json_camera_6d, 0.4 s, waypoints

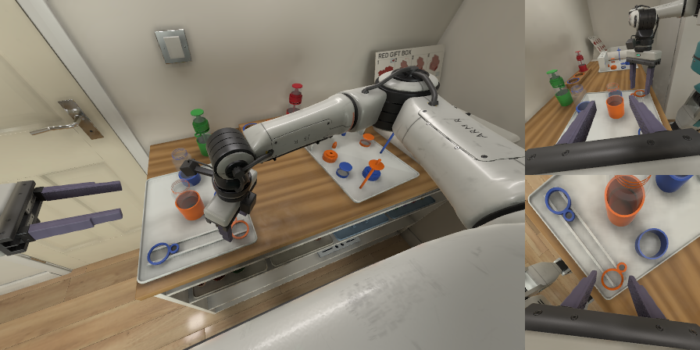R -72 129 465, -9 62 78, 42 -69 60, 68. L -321 54 380, 83 -13 54, 48 66 -58, 72. Base. Head -20 49. Camera 1341, 0 -66 -75
{"right": {"position": [-0.072, 0.129, 0.465], "rotation": [-0.905, -0.376, 0.198, 0.415, -0.685, 0.598], "gripper": 0.068}, "left": {"position": [-0.321, 0.054, 0.380], "rotation": [0.277, -0.742, -0.610, 0.480, 0.657, -0.581], "gripper": 0.072}, "base": [0.000, 0.000, 0.000], "head": [-0.351, 0.849]}

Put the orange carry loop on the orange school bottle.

{"right": {"position": [-0.072, 0.143, 0.480], "rotation": [-0.905, -0.377, 0.197, 0.416, -0.685, 0.598], "gripper": 0.068}, "left": {"position": [-0.321, 0.054, 0.380], "rotation": [0.277, -0.742, -0.610, 0.480, 0.657, -0.581], "gripper": 0.072}, "base": [0.000, 0.000, 0.000], "head": [-0.351, 0.849]}
